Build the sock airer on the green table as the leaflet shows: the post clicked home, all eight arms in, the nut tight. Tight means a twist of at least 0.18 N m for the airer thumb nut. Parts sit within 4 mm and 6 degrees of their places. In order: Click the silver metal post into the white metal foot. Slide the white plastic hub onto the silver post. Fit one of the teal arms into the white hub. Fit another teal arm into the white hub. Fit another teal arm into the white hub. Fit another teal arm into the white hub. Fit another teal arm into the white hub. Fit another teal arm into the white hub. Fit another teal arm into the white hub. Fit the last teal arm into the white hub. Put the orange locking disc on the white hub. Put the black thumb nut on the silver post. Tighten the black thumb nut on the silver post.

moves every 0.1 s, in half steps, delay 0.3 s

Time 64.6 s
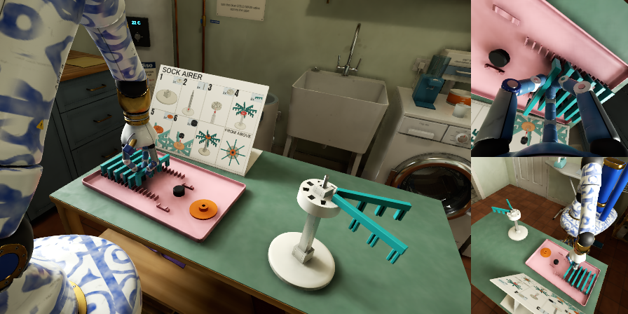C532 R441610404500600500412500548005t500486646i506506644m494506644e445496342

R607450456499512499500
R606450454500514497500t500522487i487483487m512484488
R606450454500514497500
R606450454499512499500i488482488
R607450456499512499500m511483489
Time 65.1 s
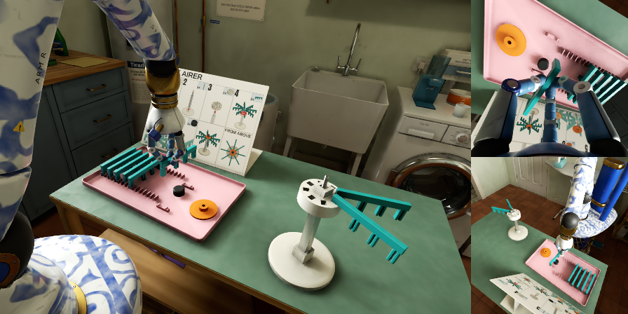C532 R461597395501600500416500555005t500486646i506506644m494506644e449488327

R607450456500514497500
R606450454500514497500
R606452454500512500500
R606452454499512499500t500523486i489482488m510483489
R606452454500514497500
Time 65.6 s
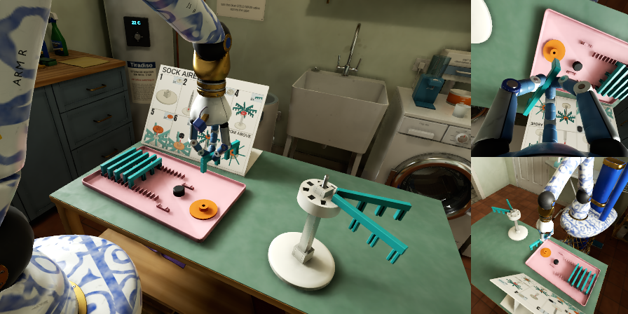C532 R492582382502600501424501565005t500485646i506505644m494505644e453486319

R606452454500514497500i490482489m509483490
R608456454500512497500
R610458453500512497500
R610462453500514497500
R608468454500514497500t500524486i491482490m508483491
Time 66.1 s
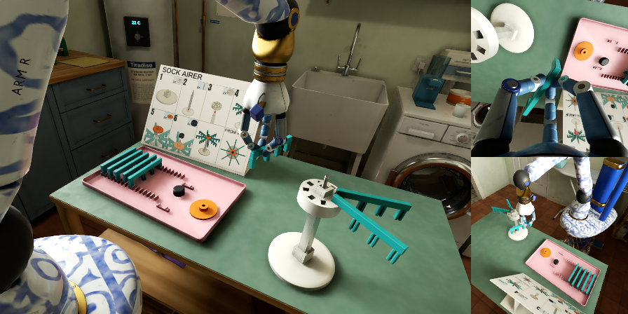C532 R519569371503600501432501574005t500485646i506505644m493505644e461488316

R604484456500512497500
R594502460500510497500
R563520473499508499500i492481490
R527530488
R504522499
